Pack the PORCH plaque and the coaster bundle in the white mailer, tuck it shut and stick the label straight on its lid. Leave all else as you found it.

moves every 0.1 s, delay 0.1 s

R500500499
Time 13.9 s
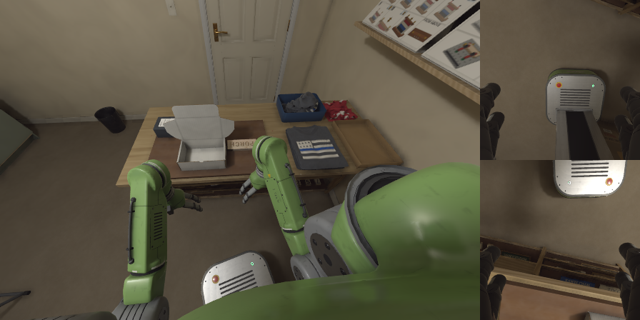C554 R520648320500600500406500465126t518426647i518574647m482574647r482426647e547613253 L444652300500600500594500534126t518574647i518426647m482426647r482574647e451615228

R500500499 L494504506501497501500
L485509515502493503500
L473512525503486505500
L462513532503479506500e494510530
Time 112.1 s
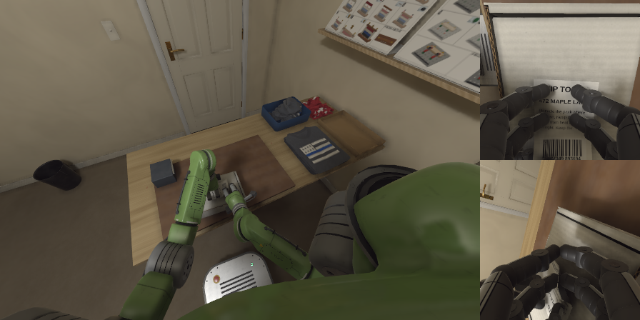C554 R489673335470550582549581468000t519494646i518507646m482506646r482493646e572636242 L468678332500600500467500595022t519519646i518481647m482480647r482519647e456627256

Lm500501500
hold
hold
R499497499502500496500t500502499
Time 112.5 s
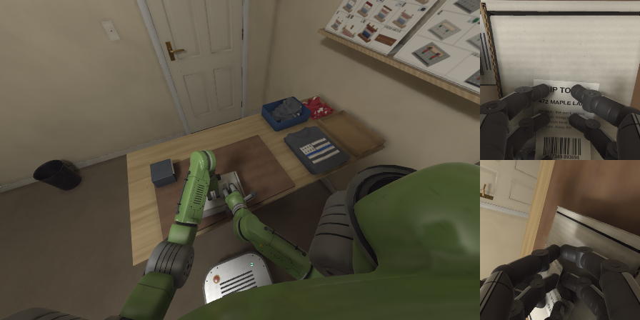C554 R489673335471550582549581468000t519494646i518507646m482508647r482494646e572636242 L468678332500600500467500595022t519519646i518481647m482481647r482518646e456627257

R498497499503500491500t500499499i500500499m500497498r500500499
R498497499503500489500t500494500i500505500m500503499r500495500 Li500500499
R498498499503500489500t500492501i500507501m500506500r500492501
R498499498504500489500t500493501i500507501m500506500
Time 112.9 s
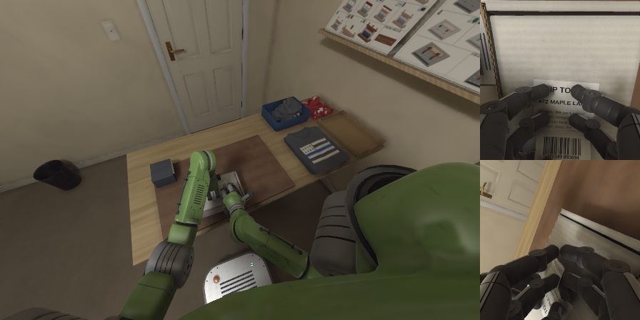C554 R488673334477550584559576472003t519491646i518509646m482510647r482491645e571636245 L468678332500600501467500595022t519519646i518481646m482481647r482518646e456627256

R497498498504500489500m500505500r500495501
R498499499503500490500 Lt499501501i500500501r500502501
R499499499503500491500m500502500
R501500499502500494500 Lm500499500
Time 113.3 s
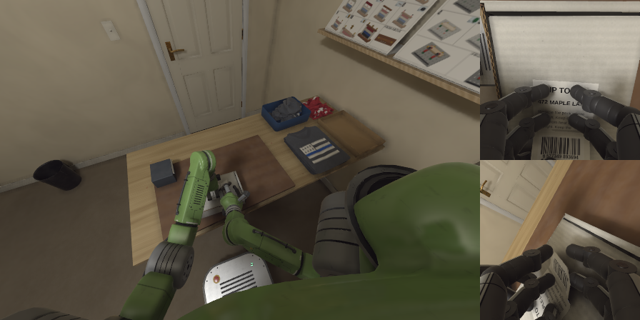C554 R487672334484548586570567476013t519485647i518515647m482516647r482486646e568637249 L467678332500600501468499595021t518518646i518481646m482482647r482518646e456627256

R503500500m500500499r500499500 Lt500502501r500503501
R504500500
R504499500r500499500
R505499501 Lt501502501m500499500r500503501
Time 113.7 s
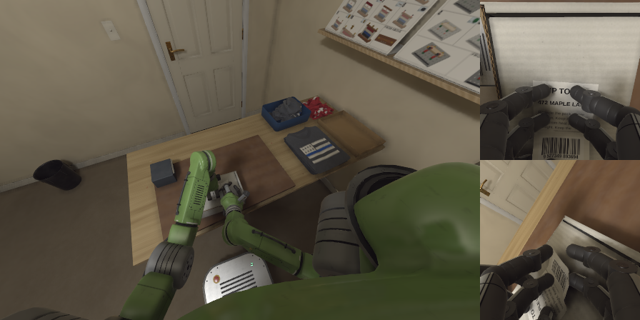C554 R488672335485548587572565477014t519485647i518515647m482516646r482485647e568637249 L468678332500600501468499595021t518518646i518481647m482481647r482518646e456627256

R505499501m500500499
R505499500m500500499 Lt501503501
R505499499m500500501 Lm500501500
R505499500m500501501r500501500 Lr500503501
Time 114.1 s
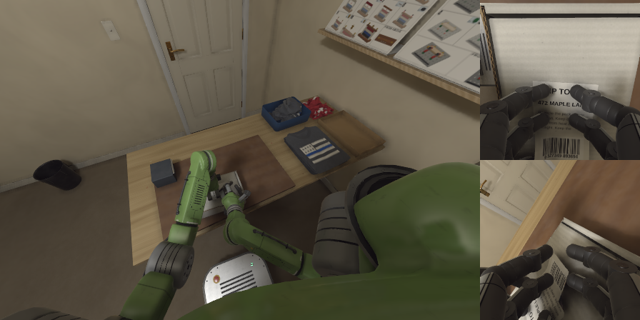C554 R490672335485547587572565477014t519485647i518515647m482514646r482484647e569637249 L468678332500600501468499595021t519518646i518481647m482480647r482519646e456627256

R505499500
R505499500 Lr500503501
R506499500
hold
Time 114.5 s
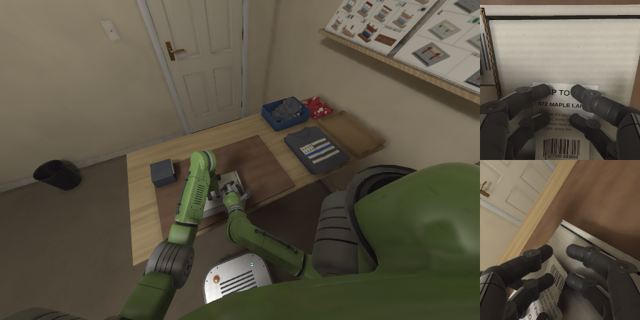C554 R491672336486547587572565477014t519485647i518515647m482514646r482485647e569637248 L468678332500600501467499595022t519519646i518481647m482481647r482519646e456627256

hold
hold
hold
Lt500502501r500503502
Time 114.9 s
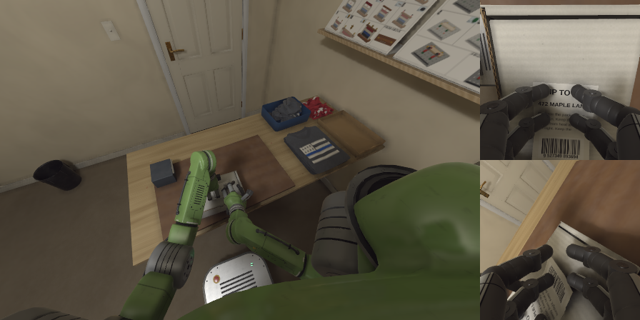C554 R492672336486547587572565477014t519485647i518515647m482515647r482485647e570637247 L468678332500600501467499595022t519519647i518481647m482481647r482519646e456627256

hold
R499500500
Lr500503501
hold
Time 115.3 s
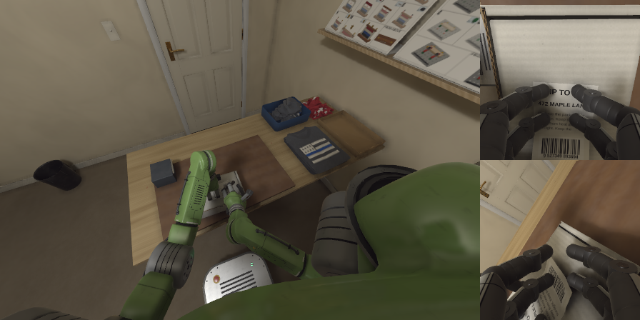C554 R492672336486547587572565477014t519485647i518515647m482515647r482485647e569637247 L468678332500600501467499595023t519519647i518481647m482481647r482519647e456627257

Lt499502501
hold
R501499500
R502499501
R506497498
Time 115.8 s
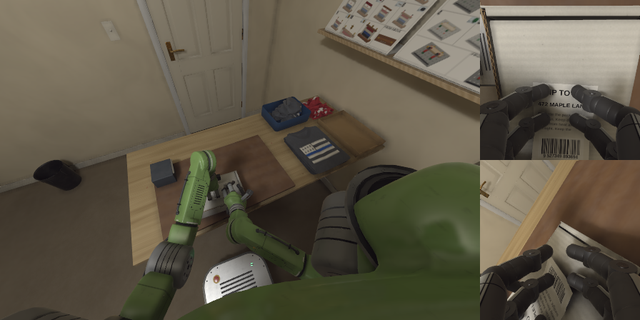C554 R492672336486547587572565476014t519485647i518515647m482515647r482485647e570637247 L468678332500600501467499594022t518519647i518481647m482481647r482519647e456627256

R511493494 Lt500502500r500502501
R515485482 L506503500499501500500
R517476466 L517503503499503500500
R515474462 L525502506499504500500
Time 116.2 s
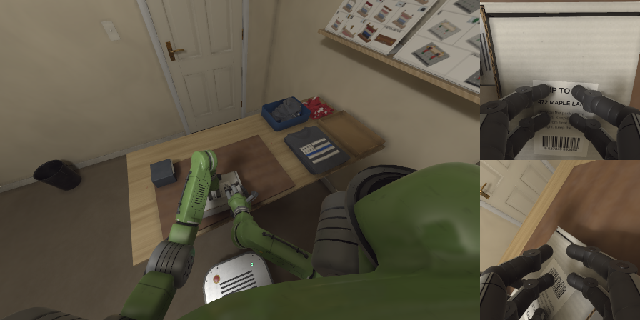C554 R496669333485548587572565477014t519485647i518515647m482515647r482485647e575634245 L469678332500600501468499595023t518520647i518481647m482481647r482519647e456627257

R512480470e526493522 L527502506t500500501e506497507
R507489483 L525502506
R502495492 L521502505t500499500
L515500503
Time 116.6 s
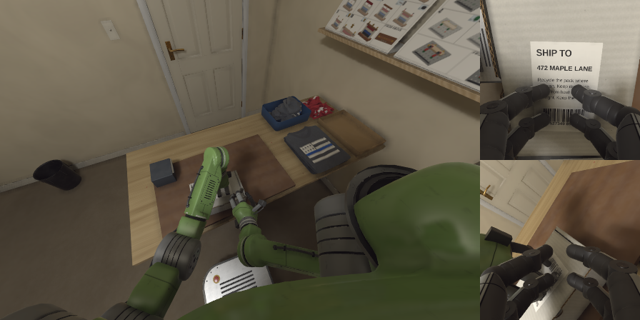C554 R501659320485547587572565477014t519485647i518515647m482515647r482485647e586629253 L480677336499600500471500596023t518519647i518481647m482481647r482519647e460625261

R499500499 L507497501500500499500
L501495503
L497496507r500501500
L497501507r500499499
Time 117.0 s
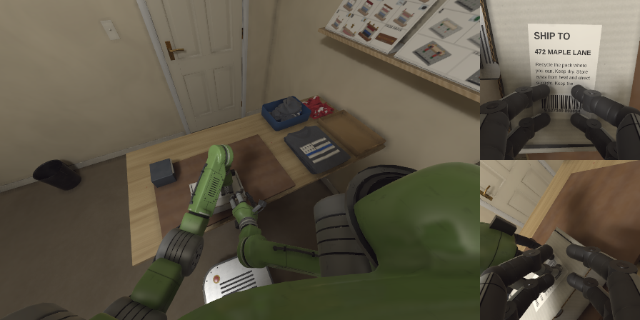C554 R502659319486548587572565476014t519485647i518515647m482515647r482485647e587629253 L483676337500600500471500596023t518519647i518481647m482481647r482521648e462624263

L498505503r500498499
L494505498
L487503495
L479502492
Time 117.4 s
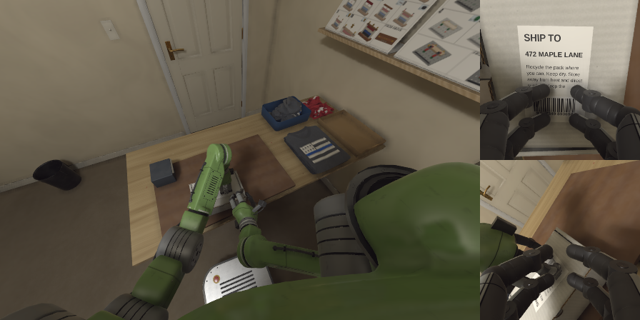C554 R502659319486548587572565476014t519485647i518515647m482515647r482485647e586629253 L480677339500600500471500596022t518519647i518481647m482481647r482519646e461624265

L475502491
L475502492
L477502493
L483498494t501501500r500501500
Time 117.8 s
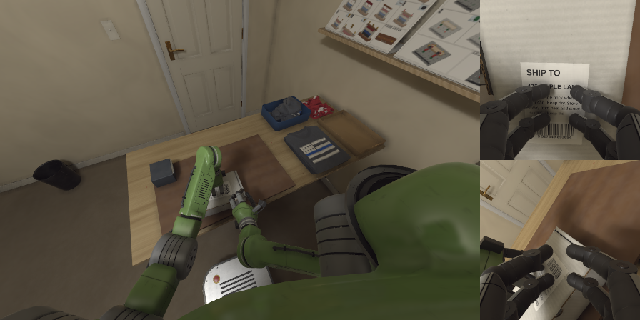C554 R502659319486547587572565477014t519485647i518515647m482515647r482485647e587629254 L471677336500600501471499596022t518518646i518481647m482481647r482519646e458625261

L491491496
L497488498
L500492499
Lt499500500
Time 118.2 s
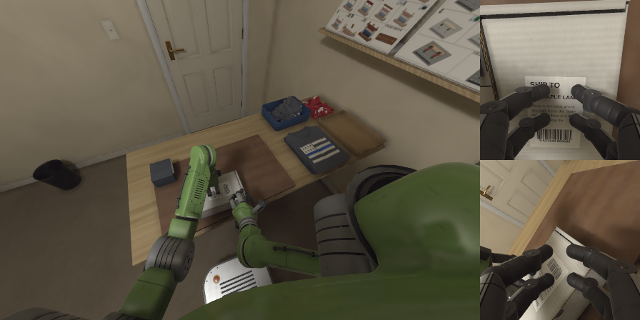C554 R502659319486548587572565476014t519485647i518515647m482515647r482485647e587629253 L468674335500600500471500596023t519519646i518481647m482481647r482519646e456624259

hold
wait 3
R500499498
hold
hold
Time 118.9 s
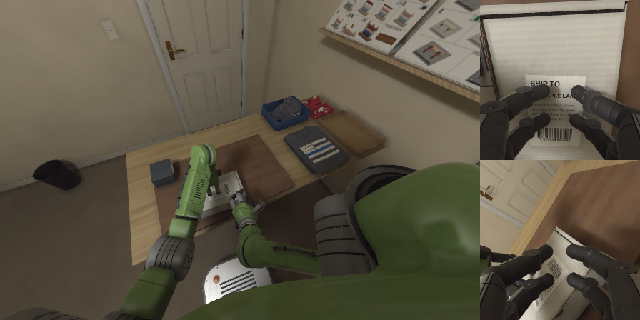C554 R502659319486548587572565476014t519485647i518515647m482515647r482485647e587629253 L468674335500600500471500596023t518519646i518481647m482481647r482519646e456624260

hold
Rt500494500i500505500m500505500r500494500 L494481497t500505500i500494500m500494500r500505500
Rt500489500i500511500m500511500r500489500 L486464494t500511500i500489500m500488500r500511500
Rt500488500i500512500m500512500r500488500 L471464489t500513500i500487500m500487500r500513500
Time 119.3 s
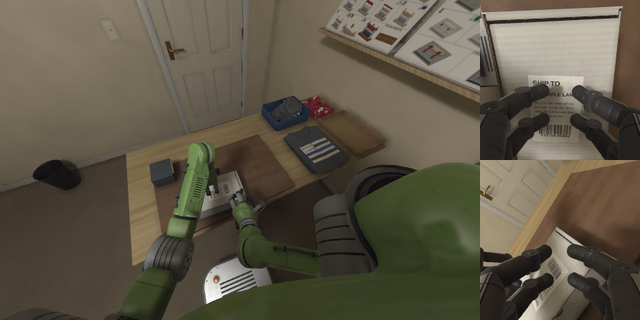C554 R502659319486548587572565476016t519484647i518516647m482516647r482484647e587629253 L467671335500600500471500596024t518520647i518480647m482480647r482520646e456623259

Rr500491500 L457473484
L452478482m500495500
L455482483
L465486487
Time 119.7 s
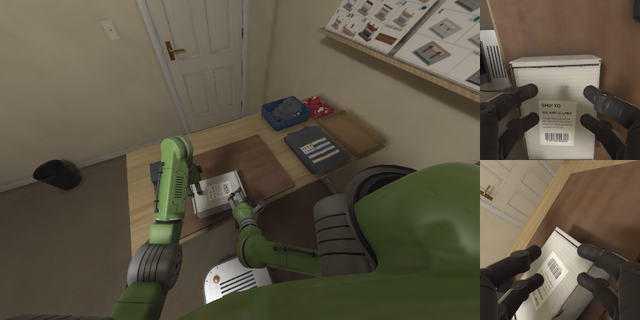C554 R502659319486547587572565477039t519472647i518527647m482528647r482472647e587629254 L450657328501600501471499596050t518533647i518467647m482468647r482533647e451617255

L477491492
R500500499 L489496496
hold
hold
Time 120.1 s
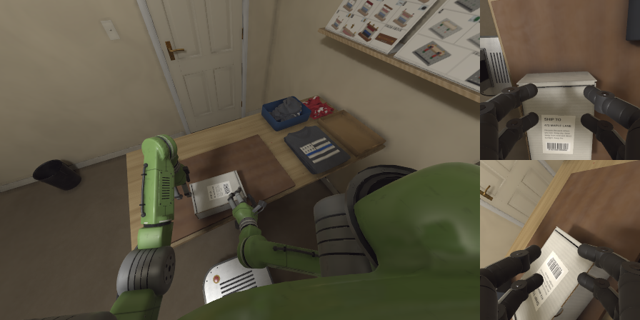C554 R502659319486547587572565477039t519472647i518528647m482528647r482472647e587629254 L441654325500600500471500596050t518533647i518467647m482467647r482533647e448614252

hold
hold
hold
hold
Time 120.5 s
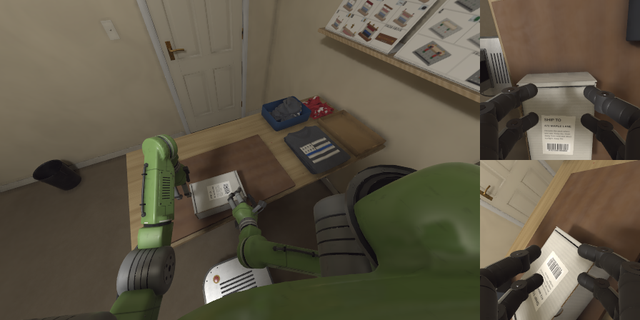C554 R502659319486547587572565476039t519472647i518528647m482528647r482472647e587629254 L441654325500600500471500596050t518533647i518467647m482467647r482533647e448614252

L500499499
hold
hold
hold
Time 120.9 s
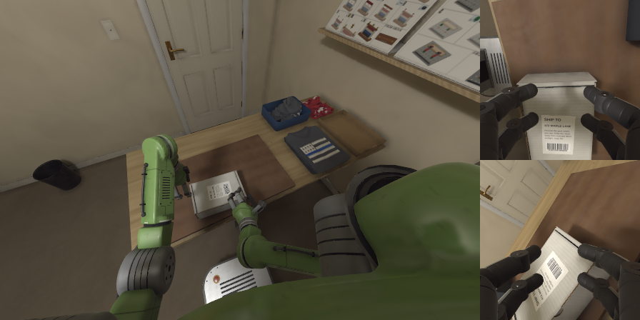C554 R502659319486547587572565476039t519472647i518528647m482528647r482472647e587629254 L441654325500600500471500596050t518533647i518467647m482467647r482533647e448614252

done
